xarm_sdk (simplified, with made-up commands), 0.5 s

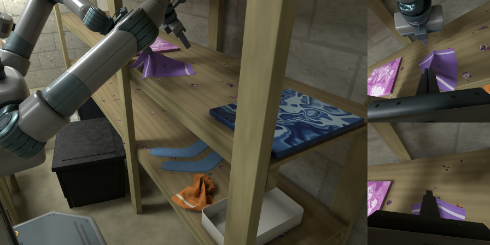R 810 32 577, 63 17 -76, -12 -94 -31, 0. L 620 53 577, 83 9 -55, -11 -94 -32, 2. Base. Camera 66 -1037 878, 49 73 -47, 83 -56 0
right.set_servo_cartesian([809.5, 32.4, 577.2, -157.5, -35.1, -20.7])
right.set_gripper_position(0)
left.set_servo_cartesian([620.2, 52.5, 577.5, -149.8, -50.2, -30.9])
left.set_gripper_position(16)
base.move(0.0, 0.0, 0.0)

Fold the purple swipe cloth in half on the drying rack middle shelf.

right.set_servo_cartesian([810.7, 34.8, 580.9, -155.8, -34.8, -20.9])
right.set_gripper_position(9)
left.set_servo_cartesian([621.6, 53.5, 581.0, -148.4, -49.8, -31.6])
left.set_gripper_position(28)
base.move(-0.1, -0.1, 0.0)
